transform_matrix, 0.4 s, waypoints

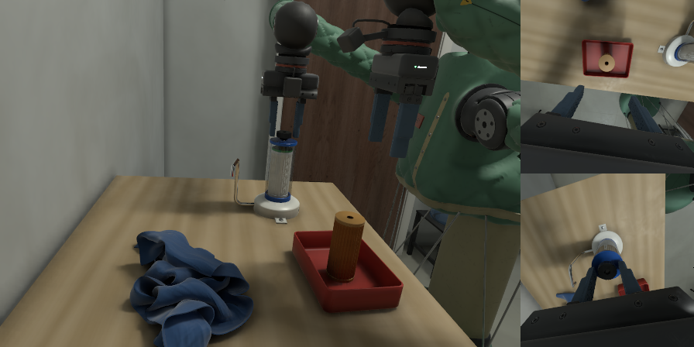R 633 328 185, 0 0 -100, -100 -6 0, 41. L 511 569 231, 0 0 -100, -1 -100 0, 81. Base. Camera 728 1070 339, -7 -94 -32, -100 4 8
right matrix: 0.063 -0.998 0.001 0.633 -0.998 -0.063 -0.001 0.328 0.001 -0.001 -1.000 0.185; gripper: 0.041
left matrix: 1.000 -0.008 -0.001 0.511 -0.008 -1.000 0.000 0.569 -0.001 0.000 -1.000 0.231; gripper: 0.081
base: 0.000 0.000 0.000

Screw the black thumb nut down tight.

right matrix: 0.808 -0.589 0.002 0.632 -0.589 -0.808 -0.001 0.328 0.002 0.000 -1.000 0.185
left matrix: 1.000 -0.008 0.000 0.511 -0.008 -1.000 -0.002 0.569 0.000 0.002 -1.000 0.231
